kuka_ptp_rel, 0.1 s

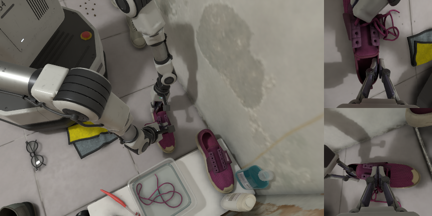R joints 96 -5 84 108 -40 48, 613 -70 99, 31 64 -70, 62 -70 -36, 2. L joints 96 -20 75 52 -30 -88, 538 5 63, -11 -35 -93, -86 -44 27, 4. Torso joints 30. Camera 648 -360 947, -8 40 -91, 95 32 5

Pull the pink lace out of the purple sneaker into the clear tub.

R: GRIP(0.0)
L: GRIP(0.4)
